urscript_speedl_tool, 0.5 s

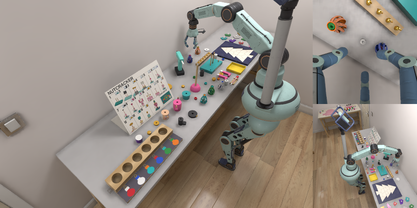R 248 839 1546, 1 100 -1, -54 0 -84, 61, tips 0 -46 147, 30 17 147, -30 17 147. Base. Camera 970, -4 70 71, 100 6 0

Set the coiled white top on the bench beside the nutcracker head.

speedl(in_tool([-0.003, 0.001, 0.142, -0.01, -0.01, -0.04]), a=5)
rq_move(194)
set_thumb([0.000, 0.021, 0.000])
set_index([-0.011, -0.008, -0.002])
set_middle([0.011, -0.008, -0.002])
set_base([0.000, 0.000, 0.000])
